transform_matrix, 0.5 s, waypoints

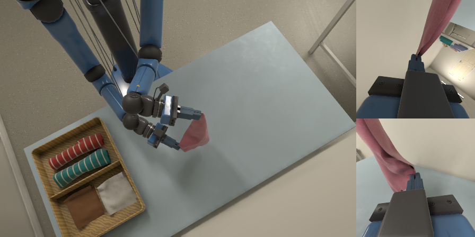R 690 -31 184, 82 54 -18, 56 -82 12, 2. L 676 65 420, 58 79 -21, -80 50 -32, 2. Base. Camera 932 -107 1318, -29 12 -95, 49 87 -4
right matrix: 0.079 0.563 0.823 0.690 0.200 -0.818 0.540 -0.031 0.977 0.122 -0.177 0.184; gripper: 0.002
left matrix: 0.149 -0.802 0.578 0.676 -0.358 0.501 0.788 0.065 -0.922 -0.325 -0.212 0.420; gripper: 0.002
base: 0.000 0.000 0.000

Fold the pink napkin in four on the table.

right matrix: 0.082 0.554 0.829 0.701 0.060 -0.833 0.551 -0.016 0.995 0.004 -0.102 0.169; gripper: 0.005
left matrix: 0.137 -0.820 0.555 0.680 -0.262 0.510 0.819 0.061 -0.955 -0.258 -0.145 0.424; gripper: 0.000
